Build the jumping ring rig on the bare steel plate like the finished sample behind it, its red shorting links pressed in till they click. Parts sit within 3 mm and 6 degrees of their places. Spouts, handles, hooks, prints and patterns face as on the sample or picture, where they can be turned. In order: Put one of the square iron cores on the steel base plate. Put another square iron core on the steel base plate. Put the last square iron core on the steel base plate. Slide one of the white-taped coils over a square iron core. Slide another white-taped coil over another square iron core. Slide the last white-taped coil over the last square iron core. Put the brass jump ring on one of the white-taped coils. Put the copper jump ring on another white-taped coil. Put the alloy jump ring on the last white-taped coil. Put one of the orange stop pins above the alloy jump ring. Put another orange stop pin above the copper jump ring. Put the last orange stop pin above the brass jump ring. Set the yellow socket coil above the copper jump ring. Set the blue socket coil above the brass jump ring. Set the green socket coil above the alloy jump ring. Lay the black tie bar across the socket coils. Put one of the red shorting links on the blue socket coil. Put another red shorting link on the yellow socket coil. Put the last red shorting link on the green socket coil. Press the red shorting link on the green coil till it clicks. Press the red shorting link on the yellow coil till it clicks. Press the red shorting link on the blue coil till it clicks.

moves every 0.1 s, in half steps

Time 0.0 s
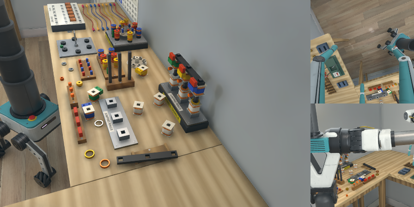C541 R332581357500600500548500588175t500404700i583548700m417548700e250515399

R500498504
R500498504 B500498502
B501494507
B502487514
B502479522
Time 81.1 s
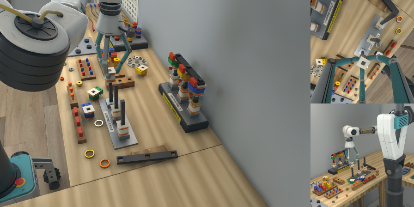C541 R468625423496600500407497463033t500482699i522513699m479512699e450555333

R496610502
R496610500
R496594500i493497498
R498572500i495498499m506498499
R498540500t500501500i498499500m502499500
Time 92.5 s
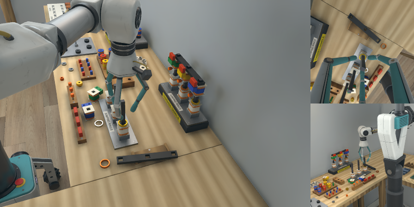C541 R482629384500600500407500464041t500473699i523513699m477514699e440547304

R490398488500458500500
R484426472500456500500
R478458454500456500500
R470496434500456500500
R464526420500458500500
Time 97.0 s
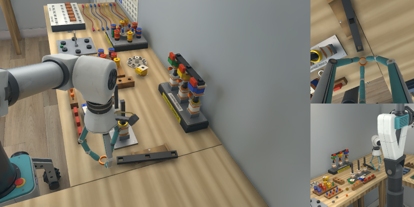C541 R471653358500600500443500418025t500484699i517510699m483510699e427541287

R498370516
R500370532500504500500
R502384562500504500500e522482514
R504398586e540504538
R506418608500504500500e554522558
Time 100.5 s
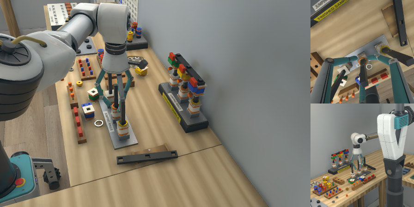C541 R475643404499600499438499422040t500474699i523514699m477513700e444557319

hold
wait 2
R498478500500504498500
R498456500500510498500
R498432502500522498500
R496420500500532500500
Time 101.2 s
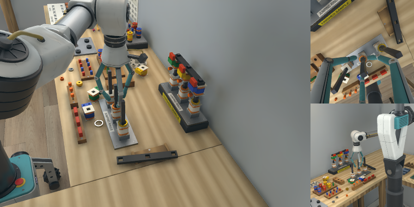C541 R475636404500600500432500427041t500473699i523514699m477514700e445556318

R496416502500540500500t500500501
R496414500500544500500
R494416500500546500500
R488420498498544500500
R480432494498544500500
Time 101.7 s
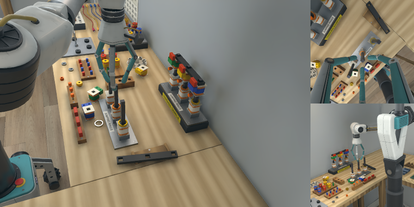C541 R474618404500600500412500452041t500473700i523514699m477514700e446551317

R474448490498544500500
R464468488500546500500e494484476
R458484484500546500500e488492472
R454500486500544500500e486498472
R458514486500544500500
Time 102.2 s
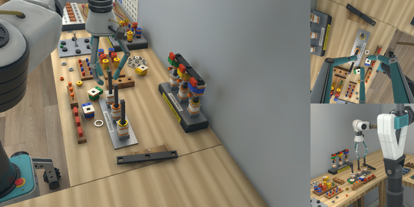C541 R466614401501600500401501484041t500473700i523514699m477514700e445548313

R462528488500544502500
R468538490500544500500
R472550490500544500500
R476562492500544500500
R480576494500546500500
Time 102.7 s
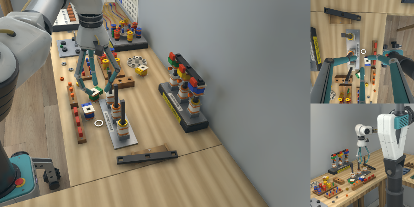C541 R461624398500600500401500517041t500473700i523514699m477514700e441552310

R486586496500546500500
R490590498500544500500
R494590500500542500500t500503500i498499500m502498500
R496588500500544498500t500505499i496497499m505497499
R498582502500544498500t500509497i490494497m510494497
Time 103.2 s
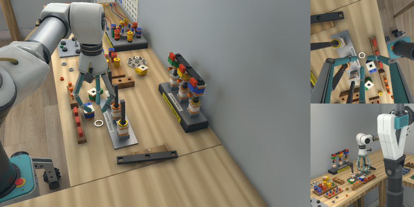C541 R459643398500600499412500548033t500478699i520511699m480511699e437561310

R498570500500538498500t500499500i499500500m501500500
R496556502500532498500t500497501m497502501
R496534500
R498516502500510500500
hold
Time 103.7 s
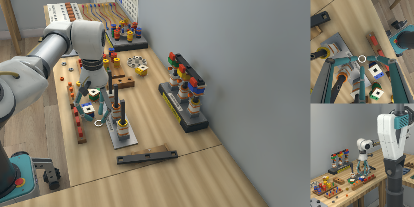C541 R459653398500600499422500563034t500476699i520512699m480512699e434567312

R498498502
hold
hold
hold
R498514500500500498500
R496528500
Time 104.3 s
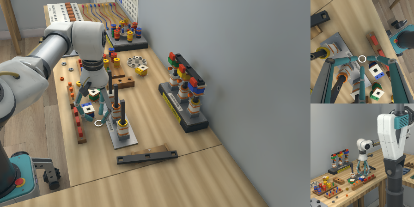C541 R459654398500600499422500563034t500476699i520512699m480512699e434567312

R496538500
R496534500
R498522500
hold
hold
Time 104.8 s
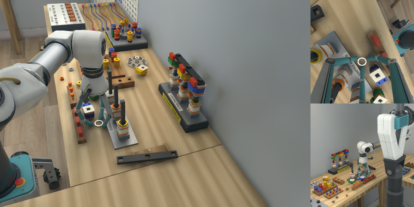C541 R459659398500600500422500563034t500477699i520512699m480512699e433569313

Rt500503500i499499500m501499500
Rt500505500i497498500m503498500
hold
Rt500505500i497498500m503498500
Rt500505500i497498500m503498500
Rt500501500m499500500
Rt500503499i496497499m504497499
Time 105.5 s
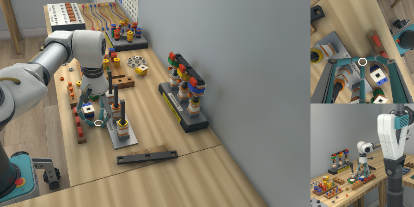C541 R459659398501600500422501563028t500482700i518511699m482511699e433569313

Rt500508497i491494497m509494497
Ri490494497m511494497
hold
Rm509495497
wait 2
R496480500500498500500
